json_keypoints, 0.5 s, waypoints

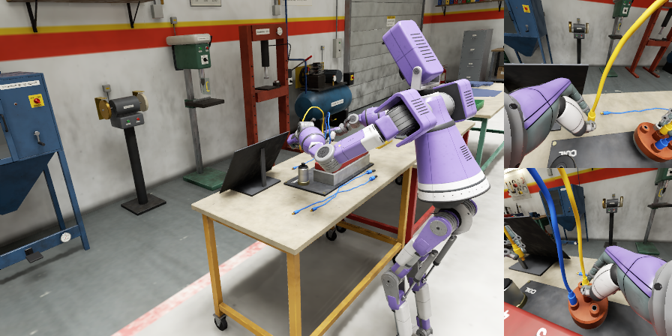R 655 -83 147, -4 64 -77, 98 17 9, 1, tips 16 38 124, 15 61 126, 7 45 63, -10 38 58. L 650 124 192, 17 -57 -80, -96 -28 0, 4, tips 14 -31 124, 16 -55 125, 7 -45 62, -10 -38 58. Base. Camera -664 1452 791, 75 -56 -35, -62 -78 -7
{"right": {"points": [660.1, -160.4, 239.3, 644.9, -85.3, 146.4, 665.1, -81.7, 148.3], "thumb": [15.6, 37.6, 123.8], "index": [15.3, 61.4, 125.9], "middle": [6.5, 45.0, 62.5], "ring": [-9.9, 37.9, 58.4]}, "left": {"points": [629.3, 192.3, 288.0, 638.2, 120.4, 191.5, 660.9, 127.1, 191.5], "thumb": [14.2, -31.1, 124.2], "index": [16.4, -54.7, 125.2], "middle": [6.8, -44.8, 62.4], "ring": [-9.9, -37.5, 58.4]}, "base": [0.0, 0.0, 0.000]}

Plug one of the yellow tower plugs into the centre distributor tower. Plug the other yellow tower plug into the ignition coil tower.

{"right": {"points": [659.3, -160.1, 235.4, 644.1, -85.1, 142.4, 663.8, -81.6, 144.1], "thumb": [17.8, 56.2, 116.9], "index": [18.4, 42.6, 119.4], "middle": [6.5, 45.1, 63.3], "ring": [-9.9, 37.8, 58.4]}, "left": {"points": [629.6, 192.2, 288.0, 640.2, 120.8, 191.6, 659.4, 126.5, 191.6], "thumb": [17.7, -51.5, 116.5], "index": [20.3, -34.9, 115.6], "middle": [6.8, -44.8, 62.3], "ring": [-9.9, -38.1, 58.0]}}
